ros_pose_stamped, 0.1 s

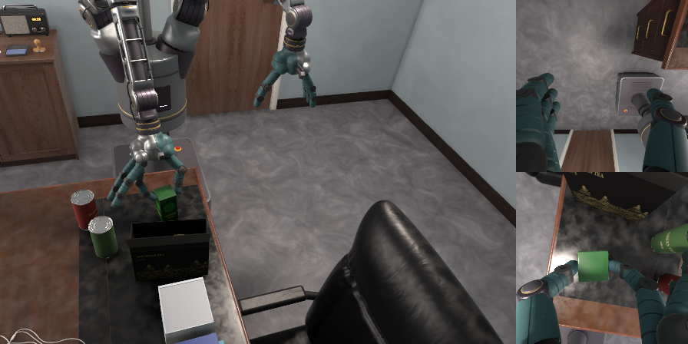R 801 -63 895, 38 4 -92, 19 -98 4, 63, tips 0 -66 232, 37 164 206, 0 25 237, -37 164 206. L 558 499 1094, 0 -1 -100, 0 -100 1, 202, tips 0 120 232, 37 -117 235, 0 -117 235, -37 -117 235. Camera 1884 -137 1975, -69 29 -66, 30 95 10
right_pose: {position: {x: 0.8007, y: -0.0630, z: 0.8953}, orientation: {x: -0.976, y: -0.097, z: -0.195, w: 0.001}}
right_gripper: {position: 0.0626}
right_thumb: {thumb_x: 0.0000, thumb_y: -0.0663, thumb_z: 0.2320}
right_index: {index_x: 0.0368, index_y: 0.1640, index_z: 0.2062}
right_middle: {middle_x: 0.0000, middle_y: 0.0246, middle_z: 0.2367}
right_ring: {ring_x: -0.0368, ring_y: 0.1639, ring_z: 0.2062}
left_pose: {position: {x: 0.5580, y: 0.4991, z: 1.0944}, orientation: {x: 1.000, y: -0.002, z: -0.002, w: 0.003}}
left_gripper: {position: 0.2017}
left_thumb: {thumb_x: 0.0000, thumb_y: 0.1195, thumb_z: 0.2318}
left_index: {index_x: 0.0368, index_y: -0.1168, index_z: 0.2345}
left_middle: {middle_x: 0.0000, middle_y: -0.1168, middle_z: 0.2345}
left_ring: {ring_x: -0.0368, ring_y: -0.1168, ring_z: 0.2345}

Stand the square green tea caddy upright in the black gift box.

right_pose: {position: {x: 0.8017, y: -0.0633, z: 0.9096}, orientation: {x: -0.976, y: -0.095, z: -0.194, w: -0.002}}
right_gripper: {position: 0.0472}
right_thumb: {thumb_x: 0.0000, thumb_y: -0.0614, thumb_z: 0.2317}
right_middle: {middle_x: 0.0000, middle_y: 0.0170, middle_z: 0.2344}
right_ring: {ring_x: -0.0369, ring_y: 0.1640, ring_z: 0.2061}
left_pose: {position: {x: 0.5580, y: 0.4991, z: 1.0944}, orientation: {x: 1.000, y: -0.002, z: -0.002, w: 0.002}}
left_index: {index_x: 0.0368, index_y: -0.1169, index_z: 0.2345}
left_middle: {middle_x: 0.0000, middle_y: -0.1169, middle_z: 0.2345}
left_ring: {ring_x: -0.0368, ring_y: -0.1169, ring_z: 0.2345}
